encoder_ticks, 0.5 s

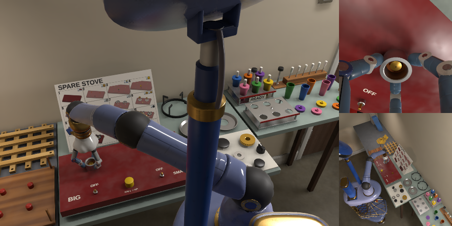R joints -79 63 -37 62 36 65 109, 353 525 80, 0 0 -100, 40 -91 0, 42, tips 0 -29 147, 25 15 147, -25 14 146. Torso joints 574. Base. Camera -416 198 948, 78 2 -63, 2 -100 -1
1155,2764,1630,2759,2458,2790,3287,42,0,-29,147,25,15,147,-25,14,146,574,0,0,2048

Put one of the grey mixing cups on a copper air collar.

1152,2704,1623,2801,2437,2812,3256,56,0,-36,147,31,18,147,-31,18,146,574,0,0,2048
